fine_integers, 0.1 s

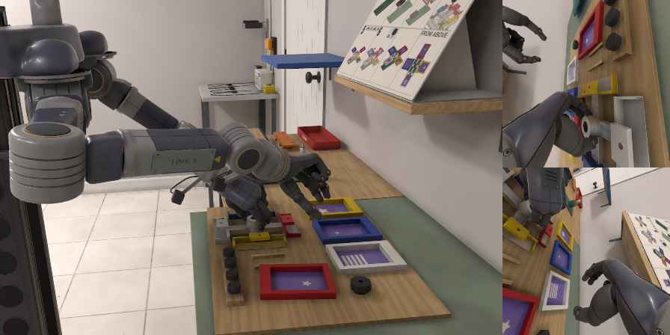R 562 -289 154, 61 -10 -78, 41 89 21, 50, tips 15 14 124, 24 79 125, 6 80 125, -10 40 67, -21 39 59. L 466 -85 38, 41 38 -83, -68 74 0, 32, tips 15 -20 124, 24 -68 125, 6 -66 124, -10 -40 63, -21 -40 57. Base. Camera 309 -1153 517, 13 94 -31, 99 -14 -2
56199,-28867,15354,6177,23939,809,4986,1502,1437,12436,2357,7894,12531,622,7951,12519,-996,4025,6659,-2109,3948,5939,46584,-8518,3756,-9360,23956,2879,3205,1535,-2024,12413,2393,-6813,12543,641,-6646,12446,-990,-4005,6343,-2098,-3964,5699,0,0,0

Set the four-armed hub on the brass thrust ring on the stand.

56778,-29966,14368,7226,24459,798,5010,1515,1385,12435,2432,7933,12532,619,7984,12519,-1000,4028,6673,-2080,3950,5940,46616,-8483,5180,-9463,23927,2930,1568,1635,-3724,12113,2257,-5775,12279,615,-5967,12219,-993,-4012,6126,-2048,-3958,5577,1,1,-4
